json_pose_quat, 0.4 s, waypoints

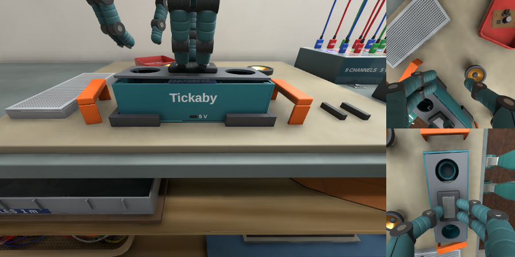R 398 1 91, -6 2 -100, -100 0 6, 20, tips 0 -19 146, 12 17 147, -12 17 147. L 489 85 102, 0 0 -100, 77 -64 0, 43, tips 0 30 145, 12 -30 146, -12 -30 146. Base. Head 0 33. Camera 191 0 117, 83 0 -55, 0 -100 0
{"right": {"position": [0.398, 0.001, 0.091], "rotation": [0.012, 0.708, -0.706, -0.028], "gripper": 0.020, "thumb": [0.000, -0.019, 0.146], "index": [0.012, 0.017, 0.147], "middle": [-0.012, 0.017, 0.147]}, "left": {"position": [0.489, 0.085, 0.102], "rotation": [0.000, 0.906, 0.424, -0.002], "gripper": 0.043, "thumb": [0.000, 0.030, 0.145], "index": [0.012, -0.030, 0.146], "middle": [-0.012, -0.030, 0.146]}, "base": [0.000, 0.000, 0.000], "head": [0.001, 0.584]}

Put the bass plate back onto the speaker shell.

{"right": {"position": [0.397, 0.001, 0.088], "rotation": [-0.002, 0.708, -0.706, -0.008], "gripper": 0.005, "thumb": [0.000, -0.001, 0.138], "index": [0.012, 0.004, 0.142], "middle": [-0.012, 0.003, 0.141]}, "left": {"position": [0.524, 0.042, 0.082], "rotation": [0.004, 0.922, 0.387, -0.001], "gripper": 0.035, "thumb": [0.000, 0.027, 0.145], "index": [0.012, -0.026, 0.146], "middle": [-0.012, -0.026, 0.146]}}
